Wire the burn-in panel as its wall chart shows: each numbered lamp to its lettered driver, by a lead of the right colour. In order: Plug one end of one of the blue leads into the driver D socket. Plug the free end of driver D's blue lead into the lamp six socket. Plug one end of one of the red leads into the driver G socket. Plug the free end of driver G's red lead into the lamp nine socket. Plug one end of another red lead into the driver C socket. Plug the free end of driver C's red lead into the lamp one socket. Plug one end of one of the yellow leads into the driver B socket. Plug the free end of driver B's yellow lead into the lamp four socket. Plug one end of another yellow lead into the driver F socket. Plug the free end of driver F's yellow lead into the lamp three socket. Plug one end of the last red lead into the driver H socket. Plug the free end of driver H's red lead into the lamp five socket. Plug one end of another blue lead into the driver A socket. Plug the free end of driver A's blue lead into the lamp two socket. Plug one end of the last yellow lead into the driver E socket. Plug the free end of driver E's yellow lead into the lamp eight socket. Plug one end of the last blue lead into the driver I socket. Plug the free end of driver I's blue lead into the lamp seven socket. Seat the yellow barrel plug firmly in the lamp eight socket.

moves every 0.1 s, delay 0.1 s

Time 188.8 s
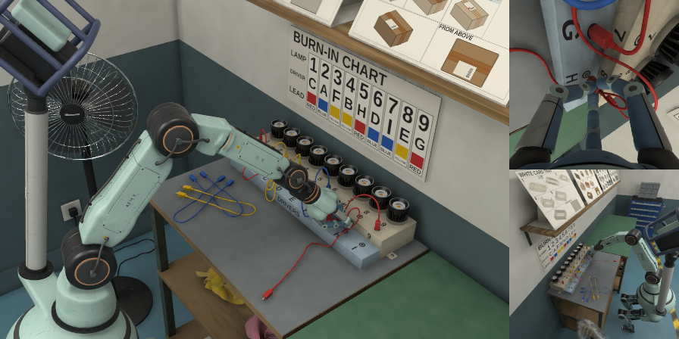C535 R562776571564576515574435515004t500496643i512505645m488505645e453681538

R500504500t500503499
hold
Rt500502499
Rt500502499
Ri473494482m526494483
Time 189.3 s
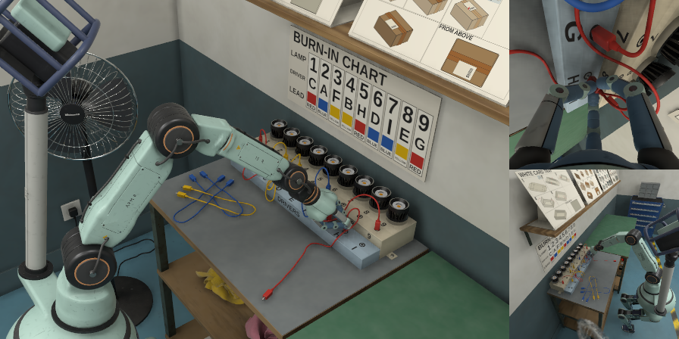C535 R562777571564576515574434515004t500496643i512505645m488505645e453681538

hold
R501505501
R501508501500499501500t500501500
R501509500500495501500
R501510498500491501500t500511493i479488486m521488486
R501511498500490501500
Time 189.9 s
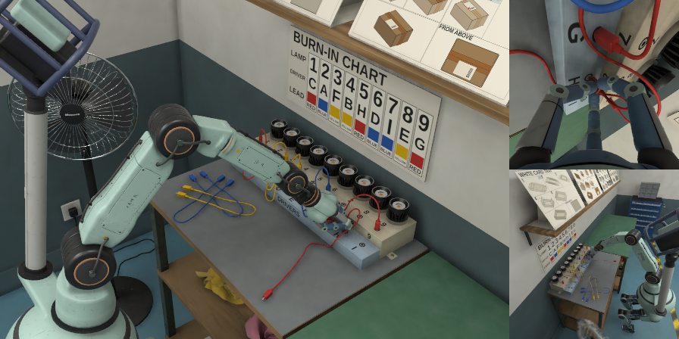C535 R562778571563576520573434519004t500497643i512506645m488507645e454682538

R502512497500488501500
R503511498500486501500
R503509499500490500500
hold
R503505500499499501500
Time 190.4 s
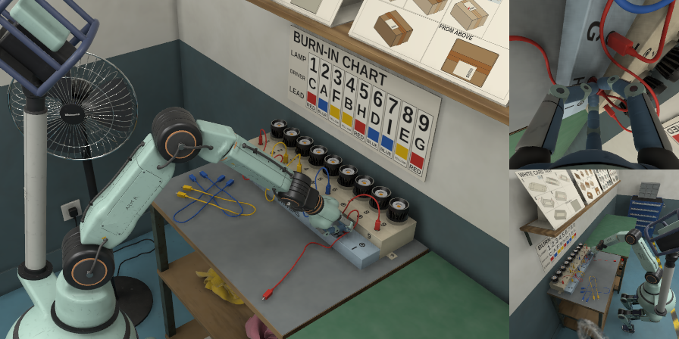C535 R561779571559575530568434531003t500499641i512507645m488506644e456683535

R503501500
R502499500
hold
hold
R502501499
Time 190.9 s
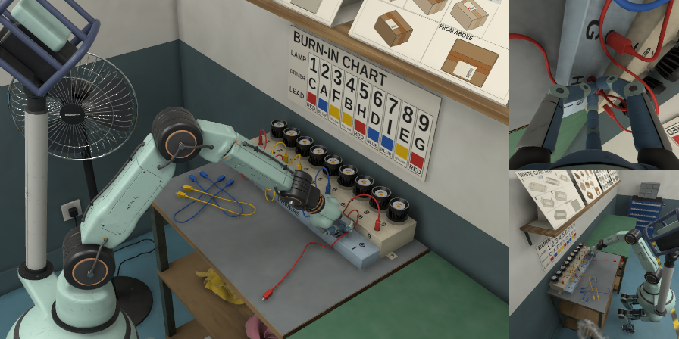C535 R562779571558576530569435532003t500497642i512505645m488504644e456682535

Rt500506496i481491489m518492490
Rt500497501i491497496m508498497
Rt500487504i501502501m499503501
Rt500485504i503504501m496505502
Rt500486504m496506502
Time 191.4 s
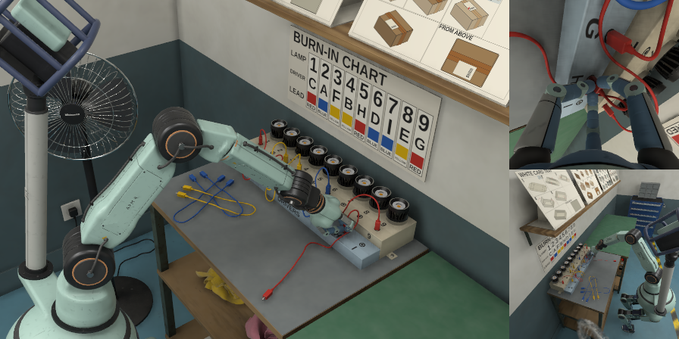C535 R562779571558576530569435532014t500487646i515506646m487506645e456682535

Rt500495501i502504501m497505502
R499497499i501503501m499502501
R497492499t500498501i500501500
R495487498498498503500i499499500m500499500
R492484496495497507500
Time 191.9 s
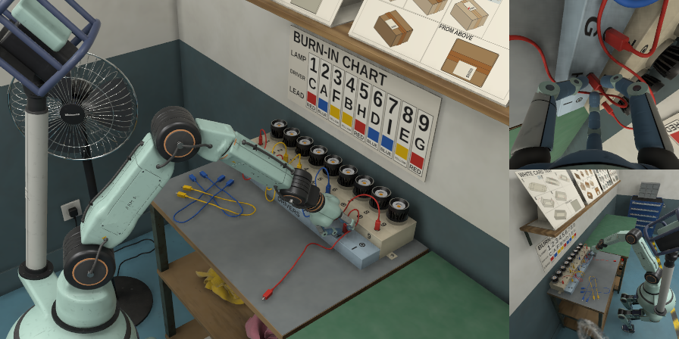C535 R561776570556577529570437534022t500481647i516510647m484510647e454681535

R490483492492497510500t500501500
R486483488490496513500
R482483484488495514500
R479485481487495515500
R477489480488496515500
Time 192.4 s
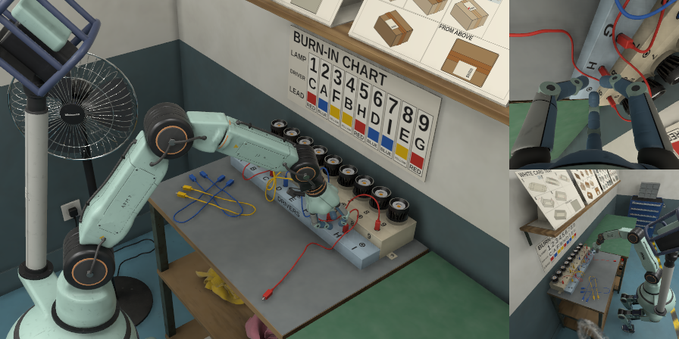C535 R551767562535592516578461550020t500482647i515509647m484509647e451678533

R476493479488496515500
R475495478488495516500
R475498478488495516500
R475501478487495516500
R476504478487494516500
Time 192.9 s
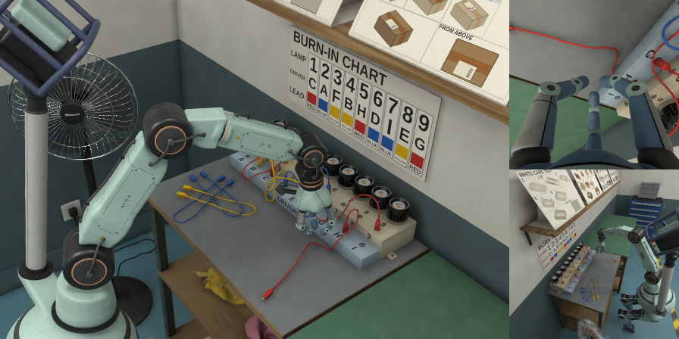C535 R537765549508600496579496561020t500482647i515509647m484509647e451679533

R476507478488494516500
R476509478488495515500
R476511479488495515500
R477513480488495516500
R478515481488495516500
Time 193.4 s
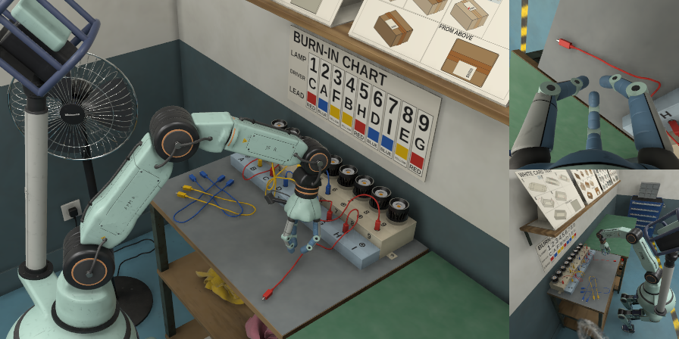C535 R524770537482595474570531565020t500482647i515509647m484509647e455682534

R481517483488495516500
R484517487488495515500
R488517490488495515500
R491516493489496513500
R494514495491497511500
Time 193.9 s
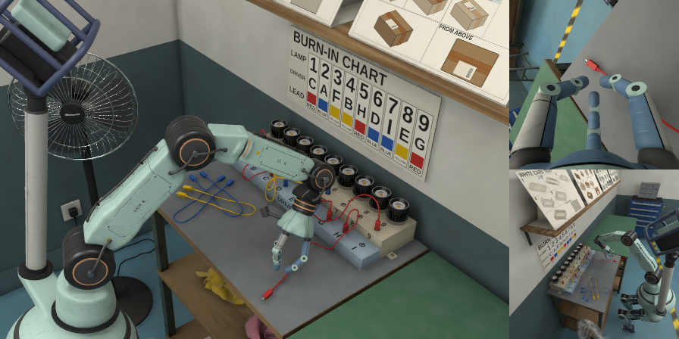C535 R516779529462579452552561560020t500482647i515509647m484509647e464691538

R496509497495498507500
R499504499
hold
hold
R495506495500499500500
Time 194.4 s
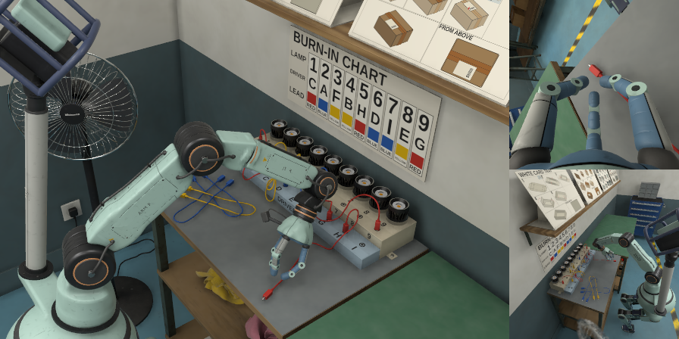C535 R515781528458574448547567558020t500482647i515509647m484509647e467694539

R490511490500498500500
R489514488500497500500
R490515489
R493515492500498500500
R496513495
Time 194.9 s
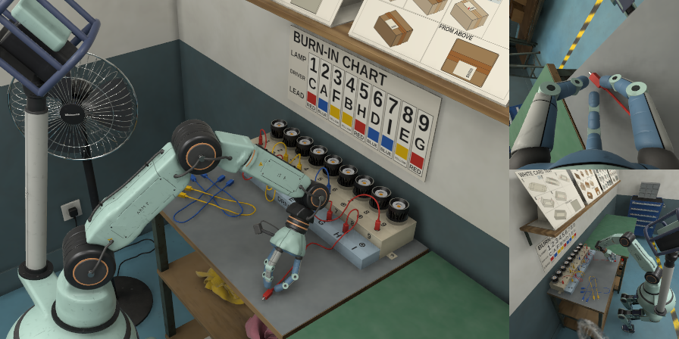C535 R510788523460574446544567560020t500482647i515509647m484509647e465693538

R497511497
R499508498
hold
Ri501503501m499503501
Rt500505500i496501501m504501501
hold
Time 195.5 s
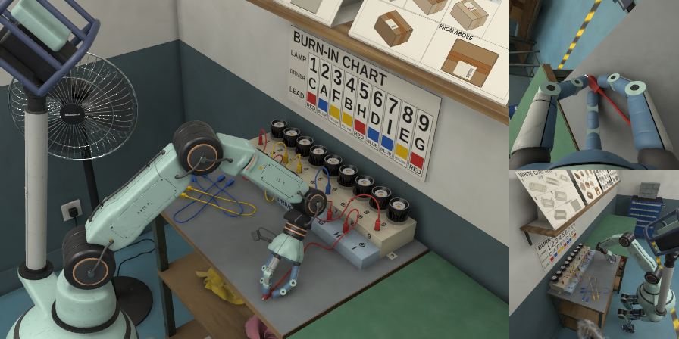C535 R509791522461574446544567560017t500483647i515506646m485506646e466693539

Rt500506500i496500501m504500501
Rt500505499i501503500m499503500
Rt500505500
Rt500501499i497502499m503502499
R500502500t500507496i488496495m512496495
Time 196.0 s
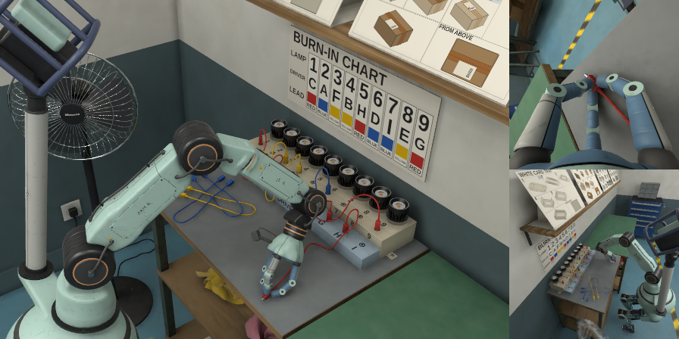C535 R509791522461574446544567560010t500490647i514505646m486505646e466693538

Ri488496496
Ri488496495m512496495
Rt500508496i487496494m513496494
Ri486496494m514496494
Rt500509495i485495493m515495493
hold
R500498501t500511494i483494491m517494491
R501491503
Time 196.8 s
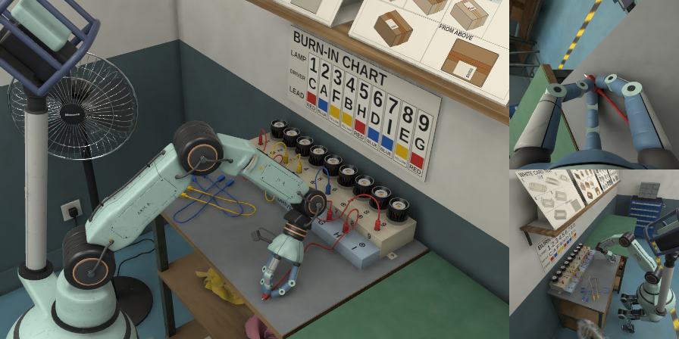C535 R509791522460574446544567560006t500493644i512504646m488504646e466693539

R502483508502501497500i481493489m520493489
R504476512505503492500i479492487m521492487
R506472518507505489500t500508496i478492487m522492487
R508469525508507487500i477492486m523492486
R510470533509507486500t500509495i476491485m524491485
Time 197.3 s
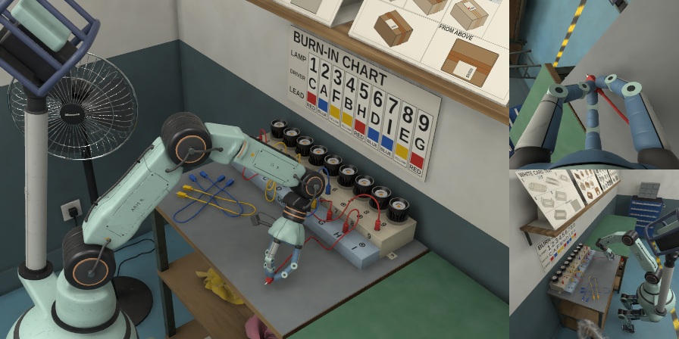C535 R512778530469584456557554562004t500495644i512504646m488504646e458685537

R512472537509507486500t500510494i475491483m525491483
R513475539509507486500i474491483m526490483
R513478542510507486500i473491482m527490482
R513481543510507486500m527491482
R514484543509507486500
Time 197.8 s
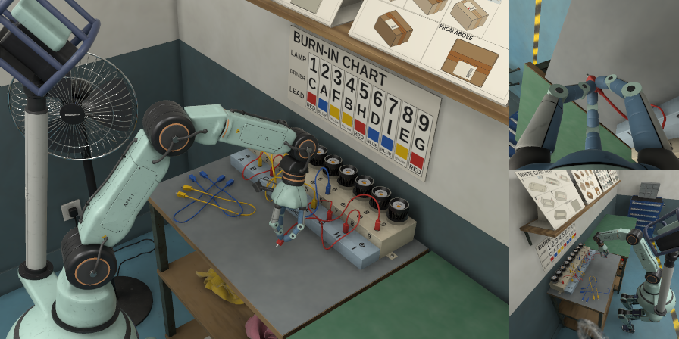C535 R519765553489596474576525560004t500495644i512504646m488504646e450679538

R515486544509507486500
R514489544510507486500
R514490545510507486500
R514492546510507485500
R515495546509507485500
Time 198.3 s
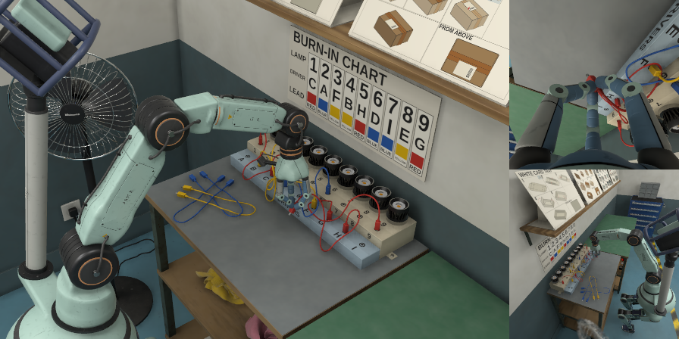C535 R528759578512599491586494551004t500495644i512504646m488504646e446678542

R515496546509506485500t500509495i472492482m528492482
R515499546510506486500
R514501546510507486500
R514505545509507485500i473492482m527493482
R514508544509506485500t500508495
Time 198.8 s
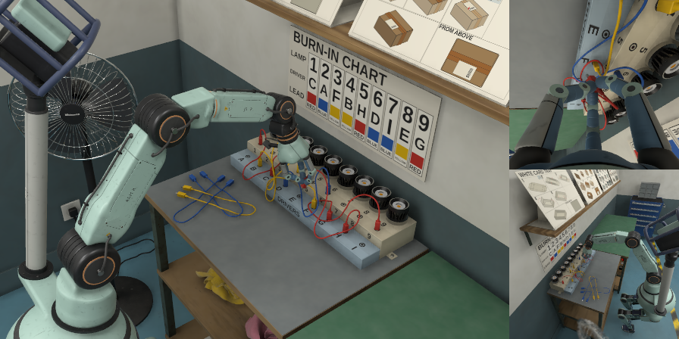C535 R536758603537593504586464536004t500495644i512504646m488504646e446681549

R513511540510506485500t500508496
R510513532509506485500t500507496
R507515524508506486500i472493482m528493482
R504515516507505489500
R502511509505503493500
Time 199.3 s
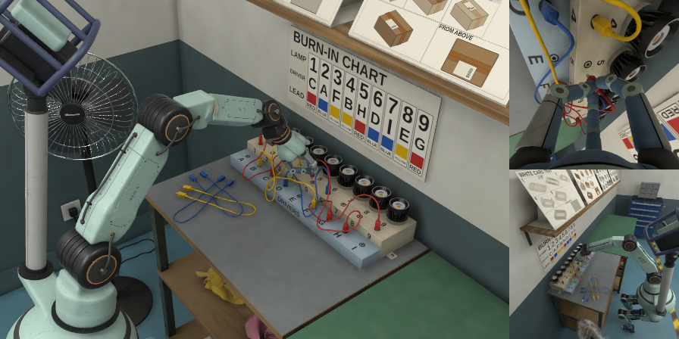C535 R542765620559580512577439518004t500495644i512504646m488504646e446685555

R501505504t500506497
hold
R500501499500499499500
Ri472493481
R500500500m529493481
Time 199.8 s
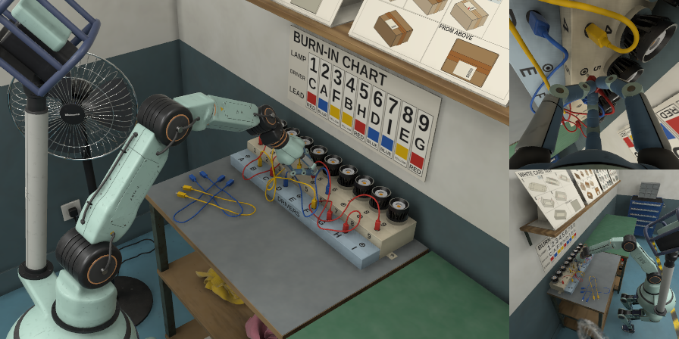C535 R542766621562577513575436517004t500495644i512504646m488504646e446685556

Rt500505497
R501501499501500500500
R501503498503500499500i471493481
R501505498504500498500t500505498
R500505499502500499500t500513492i476488484m524489484
R499505500
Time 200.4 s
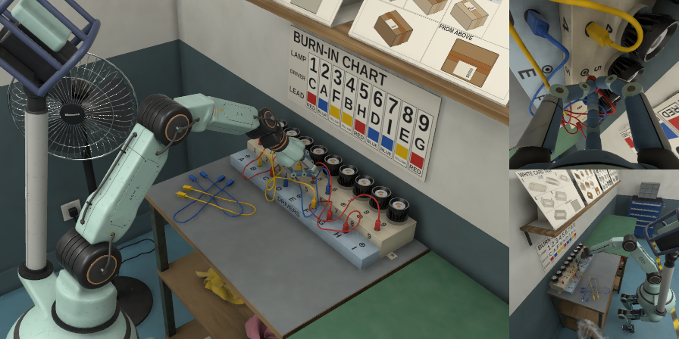C535 R542767620563576516574435514004t500495644i512504646m488504646e446684555

R500504500
R500504500
R500504500
hold
hold
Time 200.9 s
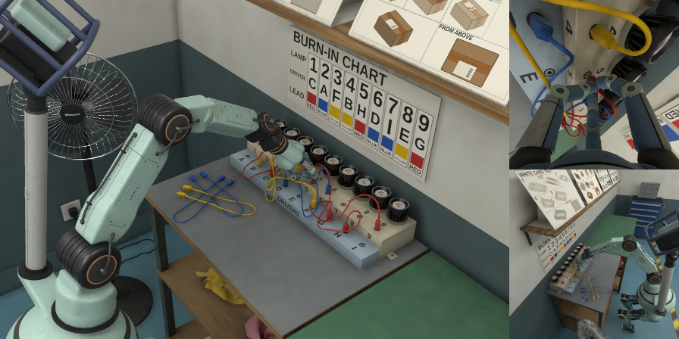C535 R542769620563576516574435514003t500496643i512504646m488504646e446685555

R501502500
hold
hold
R501505501
R502508501500501500500
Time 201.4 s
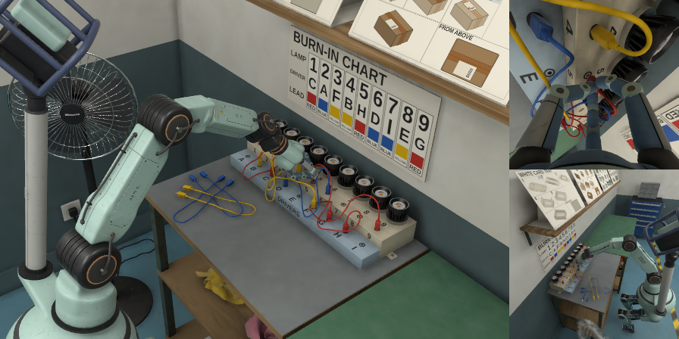C535 R542769620563576516574435514003t500497643i512504646m488504646e446685555

R502510502500507500500
R502512503500513500500
R502513503499516500500
R502513503499516501500
R502510502500510501500
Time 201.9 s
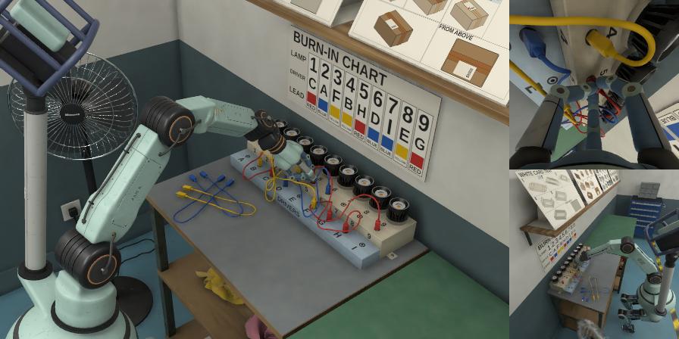C535 R542771621566575502575434498003t500498642i512505646m488505646e448689561

R503509501
R503505501
R503501501
R503500501
hold
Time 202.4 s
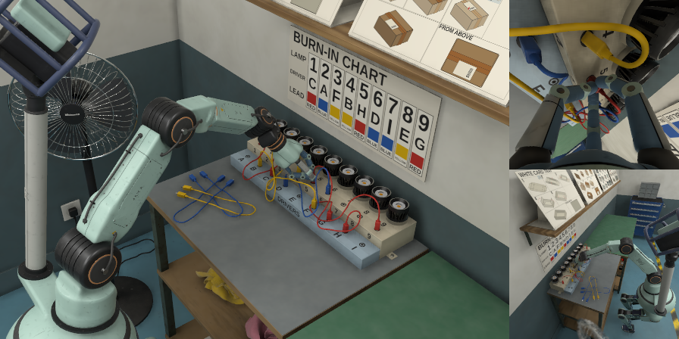C535 R542771621565576501576435496003t500497643i512503646m488505646e448690561

hold
Rt500511493
Rt500505496i481493489m518492489
Rt500494501i493500496m506499496
Rt500487503i502505500m497504500
R501502500t500486504i503506501m496505501
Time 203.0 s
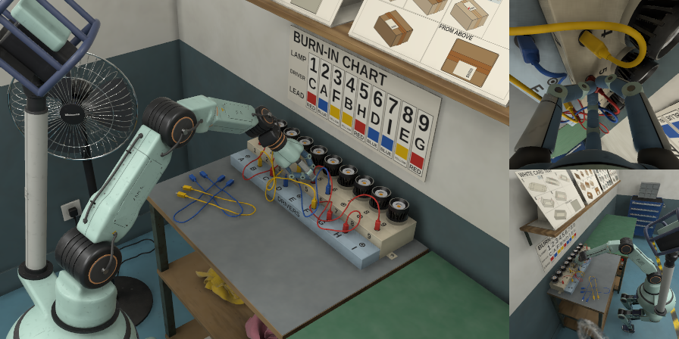C535 R542771621565576501576435496009t500491644i513504646m487505646e448690561

Rt500489503i503506501m497505501
Rt500496501i503505501m498504501
R499497500i501501500m499501500
R497494500500501500500
R496491501503504502500m501499500
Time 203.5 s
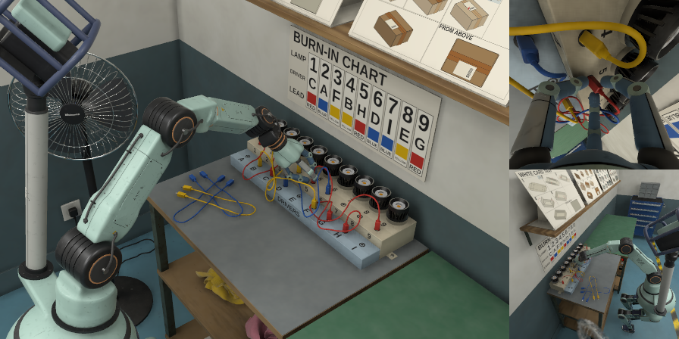C535 R542770621565576500576435495022t500482646i516510647m484510646e447689561

R495490501506507504500
R493489501508509505500
R490489501510511507500
R488489502511512508500
R486489502511513508500
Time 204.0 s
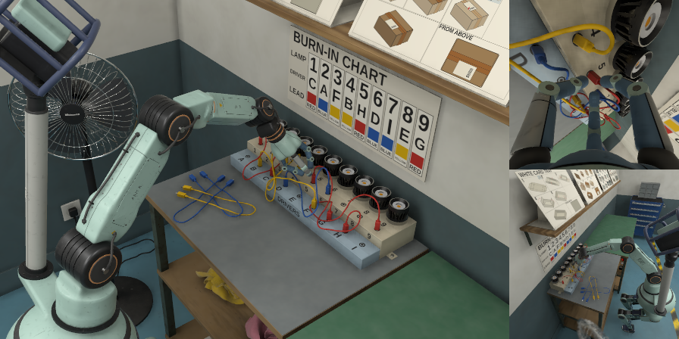C535 R537764622557582502579446472021t500482647i516510647m485509647e446687559

R482491503511513507500
R479492503511513507500
R478493503511513507500
R478496504511512508500
R477498504511512508500
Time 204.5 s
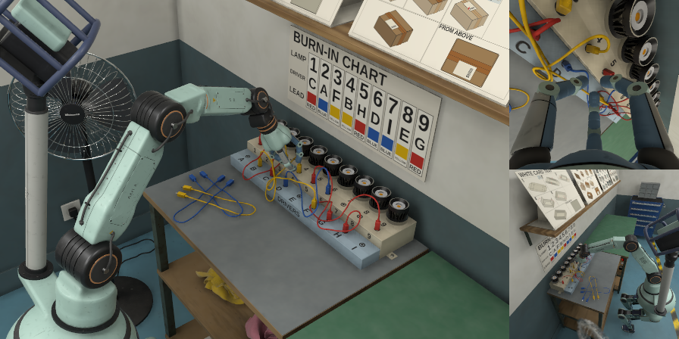C535 R526761624546588508575466444021t500482647i516510647m485509647e442682556

R476499504512513508500
R476501504511513507500
R477502504511512507500
R477503504511512508500
R476503504512513508500
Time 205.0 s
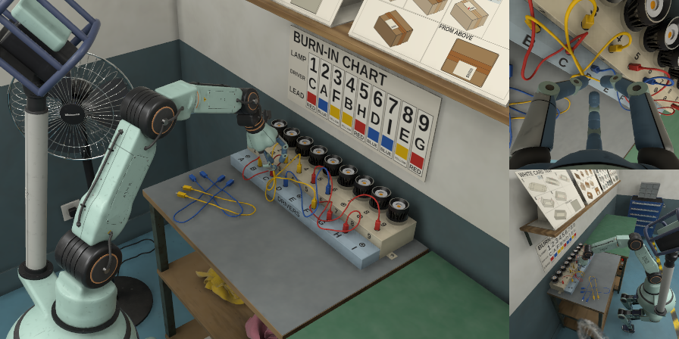C535 R512761626537591517562490422021t500482647i516510647m485509647e437677551

R476505504511513508500
R477506504511512508500
R478507504511512507500
R478507504511512507500
R477508504512512508500
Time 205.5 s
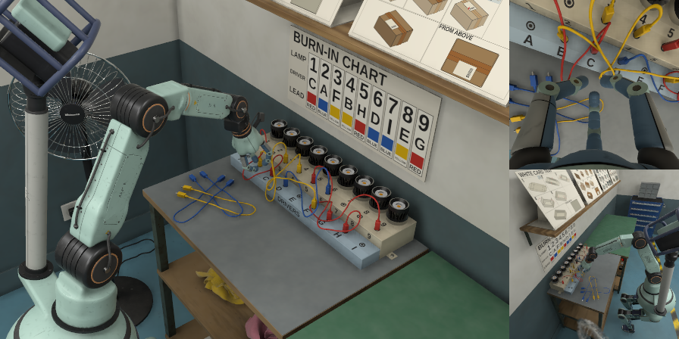C535 R499765629530591529541515410021t500482647i516510647m485509647e432673547

R478508504511512508500
R478510503511513507500
R478511503511513507500
R478512504512512508500
R480512504511512508500
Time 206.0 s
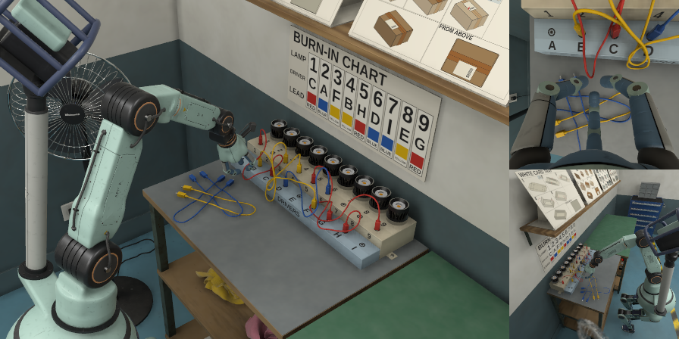C535 R487770631525587542516539409021t500482647i516510647m485509647e429671544

R482512503511512507500
R483513502511512507500
R486512502511512507500
R488511503511512507500
R490510502510511507500
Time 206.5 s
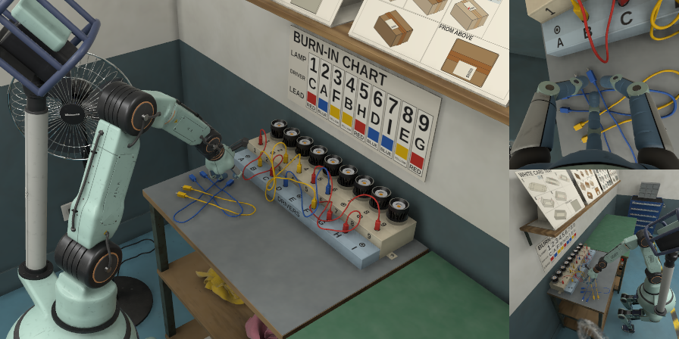C535 R479776633525580554489558419021t500482647i516510647m485509647e428670543

R494507500507508505500
R498504500504505503500
R499502500
R500501500502501500500
R500500500501500500500
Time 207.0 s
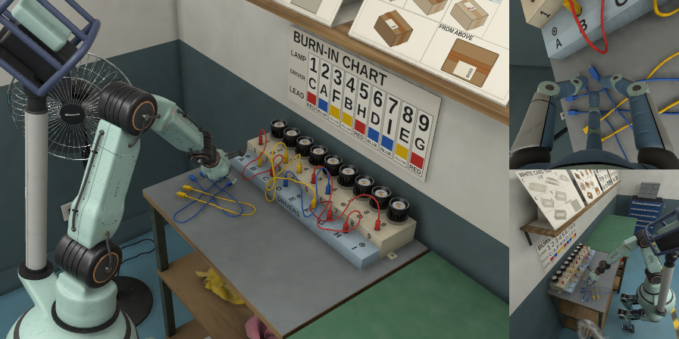C535 R477779633526578557479562425021t500482647i516510647m485509647e428670544

hold
hold
R501506506501502501500
R501514513501503503500
R502519516502504504500
